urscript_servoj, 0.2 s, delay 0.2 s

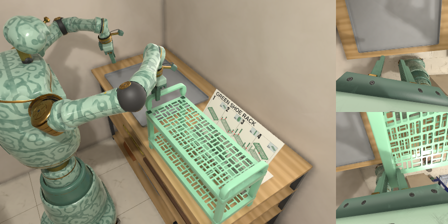R joints 126 40 -113 97 143 -101 82, 491 -213 1106, -1 0 -100, 1 -100 0, 24. L joints 98 48 -78 114 127 -124 85, 474 224 1085, 20 7 -98, -36 -92 -14, 40. Torso joints 339. Base. Camera 69 -988 1825, 39 62 -68, 84 -54 -1
servoj([2.1994, 0.6976, -1.9792, 1.6959, 2.5041, -1.7712, 1.4356]) # right
rq_move(200) # right
servoj([1.7133, 0.8447, -1.3698, 1.9843, 2.2153, -2.1649, 1.4894]) # left
rq_move(163) # left
set_torso([0.339])
set_base([0.000, 0.000, 0.0000])

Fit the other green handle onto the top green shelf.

servoj([2.1992, 0.6978, -1.9788, 1.6961, 2.5037, -1.7712, 1.4348]) # right
rq_move(222) # right
servoj([1.7754, 0.8932, -1.4643, 1.8451, 2.4037, -2.1517, 1.6781]) # left
set_base([0.000, 0.000, 0.0001])
